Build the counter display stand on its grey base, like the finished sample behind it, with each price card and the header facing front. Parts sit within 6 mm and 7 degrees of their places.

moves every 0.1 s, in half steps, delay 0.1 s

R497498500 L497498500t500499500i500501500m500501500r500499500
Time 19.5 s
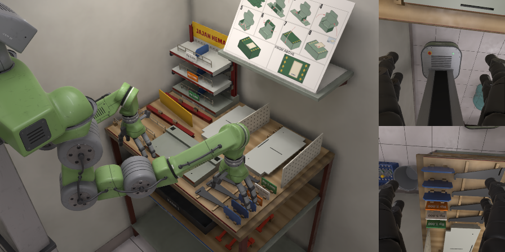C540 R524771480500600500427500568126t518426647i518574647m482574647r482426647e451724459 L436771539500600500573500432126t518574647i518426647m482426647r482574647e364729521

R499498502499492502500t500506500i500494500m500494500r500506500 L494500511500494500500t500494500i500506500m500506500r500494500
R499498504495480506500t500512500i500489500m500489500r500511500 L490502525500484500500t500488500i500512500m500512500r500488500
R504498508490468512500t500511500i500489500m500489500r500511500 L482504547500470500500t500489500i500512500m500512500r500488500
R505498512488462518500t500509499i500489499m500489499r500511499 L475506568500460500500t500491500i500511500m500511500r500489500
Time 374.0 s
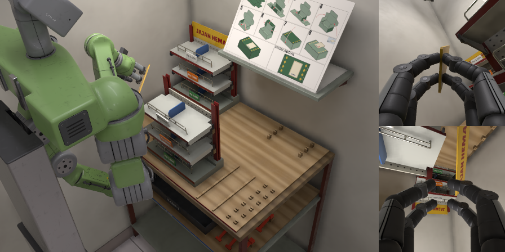C540 R442706567527579555410501543016t519484646i518516646m482516647r482484646e441705474 L428757564523429567596528497000t519506646i518492646m482492646r482506646e374740499

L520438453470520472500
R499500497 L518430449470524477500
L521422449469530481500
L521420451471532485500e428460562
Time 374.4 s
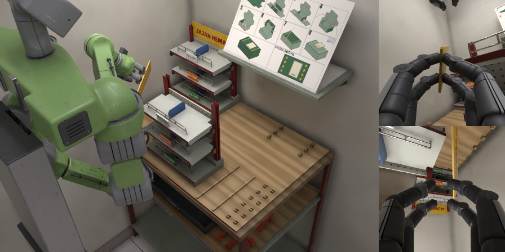C540 R441706567527579555410501543016t519484646i518516646m482516647r482484646e441705474 L432744555524443578597509477000t519506646i518492646m482492645r482506646e358730506

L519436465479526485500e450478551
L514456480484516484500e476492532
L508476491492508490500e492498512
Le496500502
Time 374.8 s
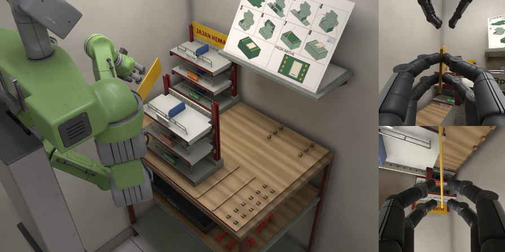C540 R442706567527579555410501543016t519484646i518516646m482516647r482484646e441705475 L435734551529451582593496464000t519506646i518492646m482492645r482506646e351727514

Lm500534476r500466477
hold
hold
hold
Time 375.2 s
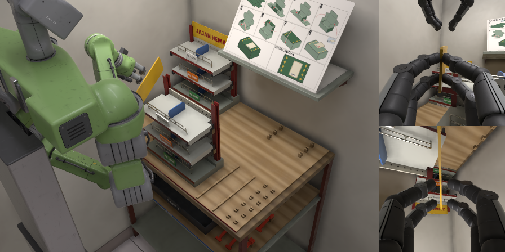C540 R442706567527579555410501543016t519484646i518516646m482516647r482484646e441705475 L435734550530451582593496464000t519506646i518492646m482492645r482506646e351727514

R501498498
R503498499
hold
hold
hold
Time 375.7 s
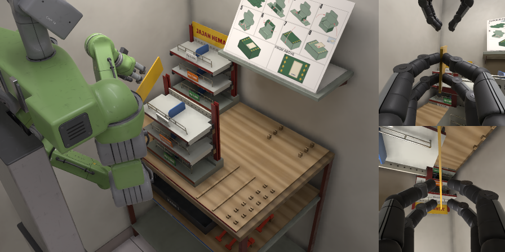C540 R442706567527579555410501543016t519484646i518516646m482516647r482484646e441705475 L435734550530451582593496464000t519506646i518492646m482492645r482506646e351727514

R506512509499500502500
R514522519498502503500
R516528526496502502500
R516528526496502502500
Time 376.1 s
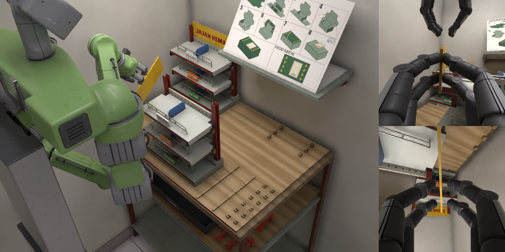C540 R444709571527580554410501544016t519484646i518516646m482516647r482484646e442706477 L435734550530451582593496464000t519506646i518492646m482492645r482506646e351727514

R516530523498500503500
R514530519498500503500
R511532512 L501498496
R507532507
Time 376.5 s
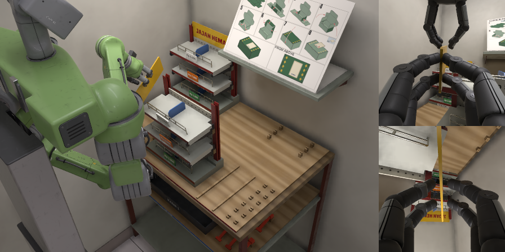C540 R447717576525582551410500544016t519484646i518516646m482516647r482484646e443708480 L435734551530451582593496464000t519506646i518492646m482492645r482506646e351727514

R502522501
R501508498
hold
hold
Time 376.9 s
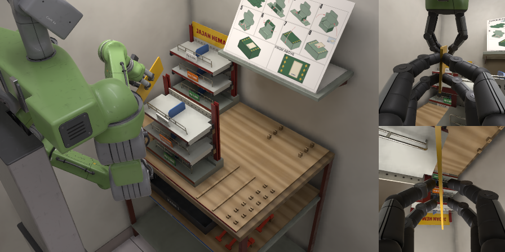C540 R447719576525582552410500544016t519484646i518516646m482516647r482484646e443709480 L435734550530451582593496464000t519506646i518492646m482492645r482506646e351727514

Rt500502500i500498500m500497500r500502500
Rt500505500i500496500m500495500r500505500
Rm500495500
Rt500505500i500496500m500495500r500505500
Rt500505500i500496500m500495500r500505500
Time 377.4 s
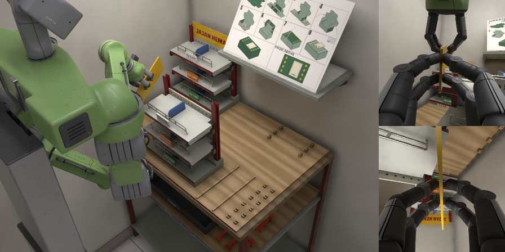C540 R447719576525582552410500544008t519489646i518513646m482511647r482489647e443709480 L435734550530451582593496464000t519506646i518492646m482492645r482506646e351727514

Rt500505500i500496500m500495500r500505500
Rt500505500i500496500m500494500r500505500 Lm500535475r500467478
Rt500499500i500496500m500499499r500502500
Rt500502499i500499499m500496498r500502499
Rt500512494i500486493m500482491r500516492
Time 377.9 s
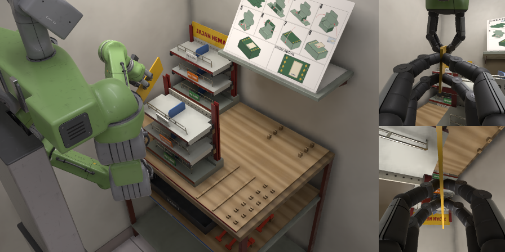C540 R447719576525582552410500544002t519491647i518509647m482509647r482491647e443709480 L435734550530451582593496464000t519506646i518492646m482493645r482506646e351727514

Rt500522488i500473484m500470482r500529482
Rt500527484i500465477m500462474r500537475
Rr500535475
Ri500467478r500535476
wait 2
L501500496t500488494i500521490m500519490r500482491
Lt500499500i500501500m500501500r500499500e495506504
L501500496500500500500t500501500i500499500m500499500r500501500
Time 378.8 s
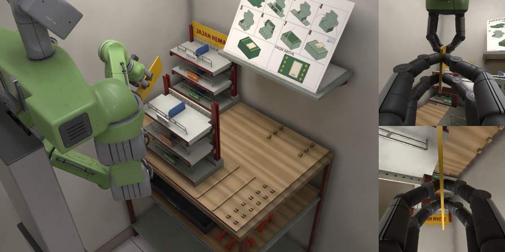C540 R447719576525582552410500544000t519494646i518507645m482507646r482494646e443709480 L435734550530451582593496464000t519506646i518492647m482492646r482506646e351727514

Lt500501500i500499500m500499500r500501500
Lt500502499i500499499m500499499r500502499
Lt500502499i500498499m500499499r500502499
Lt500508500i500493499m500493500r500509500
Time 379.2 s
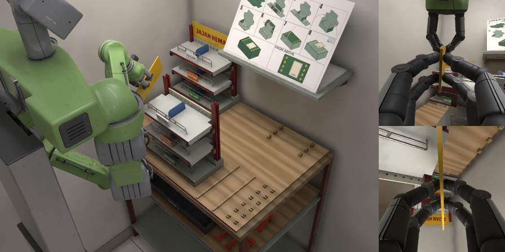C540 R447719576525582552410500544000t519494646i518507645m482507646r482494646e443709480 L435734550530451582593496464004t519509646i518489647m482489646r482509646e351728514

L497500493m500491501
L493508478t500506501m500493501
L489518463m500498500
L488530453500502500500m500501500
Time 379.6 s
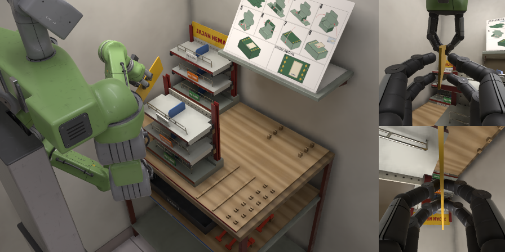C540 R447719576525582552410500544000t519494646i518507645m482507646r482494646e443709480 L433737545530451582593496463018t519516647i518483646m482482646r482517646e353728518

R502496497500498500500 L495540451500506500500
R508484496499488502500 L514556451498518499500
R519468494496476502500 L532570454500530500500
R538448490492464502500e533462505 L536568459500530500500
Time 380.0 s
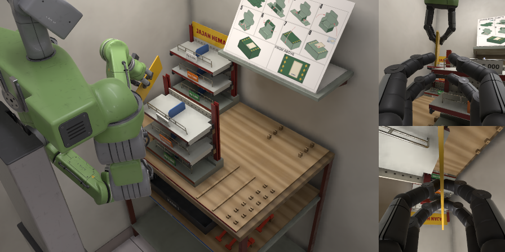C540 R449717576520583553407500536000t519494646i518507645m482507646r482494646e445708480 L436747537540451578588496452018t519516647i518483646m482483646r482517646e361733524

R554436489491456503500 L530556467500522500500
R565438486491452503500 L518532481500512500500
R571450485490452500500
R571458485491450496500
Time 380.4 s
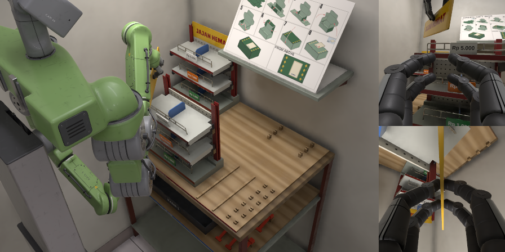C540 R463704574500587550400500500000t519494646i518507645m482507646r482494646e455698482 L441755533547450573582496443018t519516647i518483646m482483646r482517646e365735522

R568468486491450496500
R565476484491450496500
R561478481491450496500
R562482480491450496500
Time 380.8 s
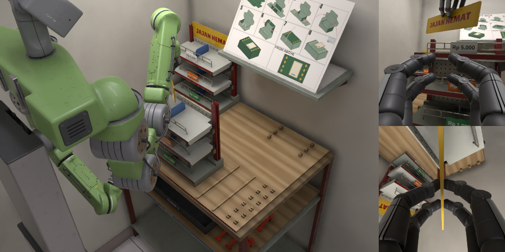C540 R474700571488590542405502469000t519494646i518507645m482507646r482494646e466688484 L440755533548451573582496443018t519516647i518483646m482483646r482517646e365735522

R564486478490452493500
R566496478490456493500
R561508481490460493500
R543526486493470495500
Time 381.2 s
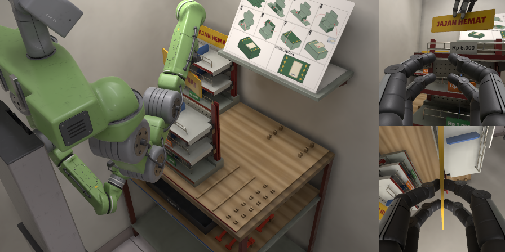C540 R487699567479593530420501440000t519494646i518507645m482507646r482494646e474678486 L440755533548451573582496443018t519516647i518483646m482483646r482517646e365735522

R523538491495480497500
R506530495
hold
hold
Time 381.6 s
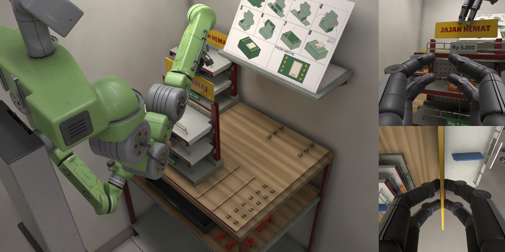C540 R490705566478594526426501433000t519494646i518507645m482507646r482494646e476679486 L440755533548451573582496443018t519516647i518483646m482483646r482517646e365735522

hold
hold
hold
R499504497500498500500
R498510496500496500500
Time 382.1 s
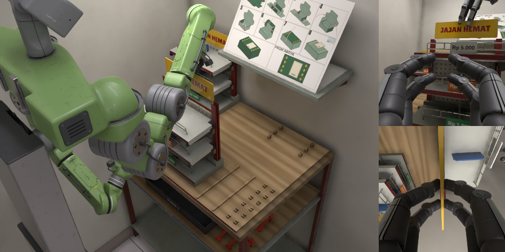C540 R490706566478594526426501433000t519494646i518507645m482507646r482494646e476679486 L440755533548451573582496443018t519516647i518483646m482483646r482517646e365735522

R498514496i500466477m500464475
R499514494
R501516496
R501514496
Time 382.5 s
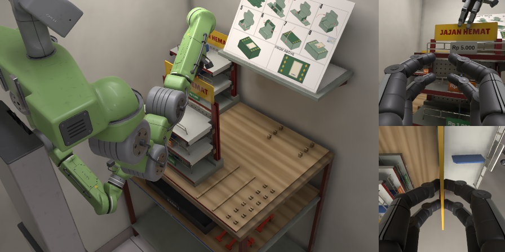C540 R490709566478594525427501432000t519494646i518507645m482507646r482494646e475681486 L440755533548451573582496443018t519516647i518483646m482483646r482517646e365735522

R499508497
R499502497
hold
hold
R499520497
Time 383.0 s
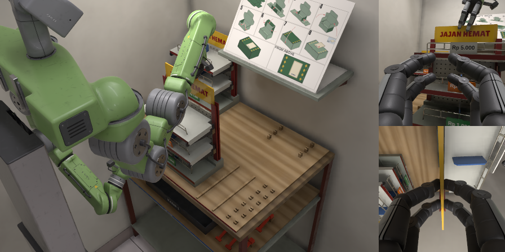C540 R490710566478594525427501432000t519494646i518507645m482507646r482494646e475682486 L440755533548451573582496443018t519516647i518483646m482483646r482517646e365735522

R499540497
R499544497
R501534498
R499526497
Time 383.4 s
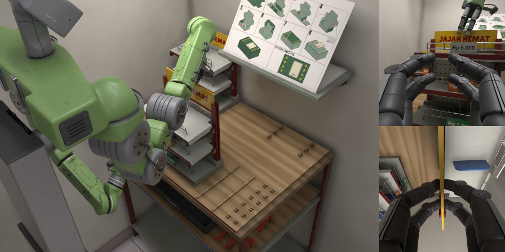C540 R490718567478594525427501432000t519494646i518507645m482507646r482494646e475687485 L440755533548451573582496443018t519516647i518483646m482483646r482517646e365735522

R499522497
hold
R499502497
hold
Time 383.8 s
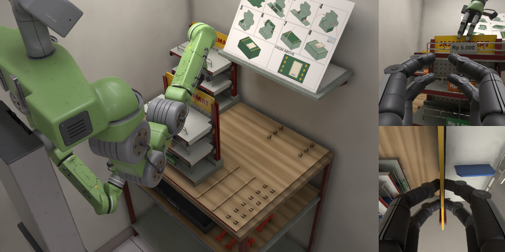C540 R490721567478594525427501432000t519494646i518507645m482507646r482494646e475689485 L440755533548451573582496443018t519516647i518483646m482483646r482517646e365735522

hold
Rt500513493i500481490m500480490r500519490
R499500497t500499500i500499500m500499500r500501500
Ri500501500m500501500r500499500
Rt500499500i500501500m500501500r500499500
Rt500499499i500501499m500501499r500499499
R499500497t500498500i500502500m500502500r500498500
